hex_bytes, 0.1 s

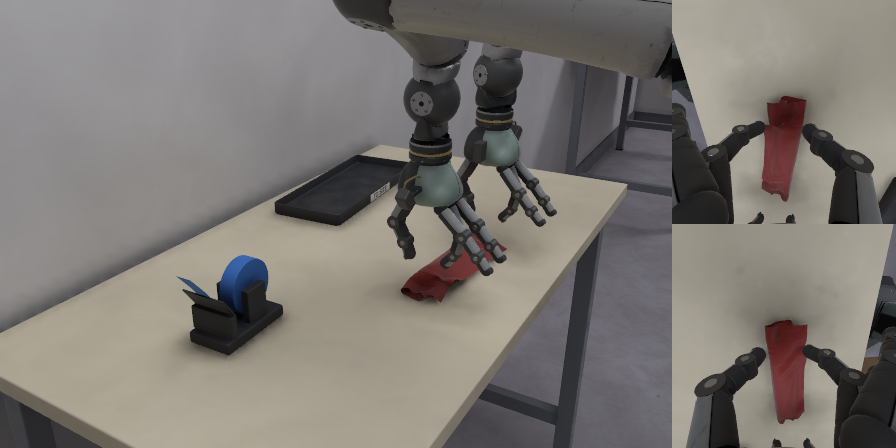R 252 438 1093, -1 100 1, 82 1 -58, 42, tips 0 -31 145, 23 103 129, 0 29 147, -23 101 131. L 129 439 919, 1 100 0, -82 1 57, 42, tips 0 30 145, 23 -103 129, 0 -29 146, -23 -103 129. Base. Camera 510, -1 39 92, 100 2 0

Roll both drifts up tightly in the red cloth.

7FA8038397FD80180EAC680080C7FA8008008008007EE7FD8008008007FA807833800800800A9C800800800800800800800800800800800800800800800
